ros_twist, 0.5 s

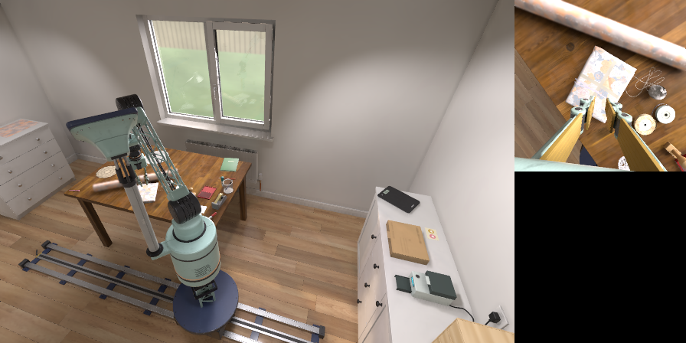R 776 173 147, 2 2 -100, 6 -100 -2, 28. Base. Camera -1051 132 1438, 70 -38 -60, -48 -88 0

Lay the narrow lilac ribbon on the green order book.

twist: {linear: {x: 0.007, y: -0.032, z: -0.007}, angular: {x: -0.01, y: 0.04, z: 0.08}}
gripper: {position: 0.028}
cmd_vel: {linear: {x: 0.000, y: 0.000}, angular: {z: 0.000}}
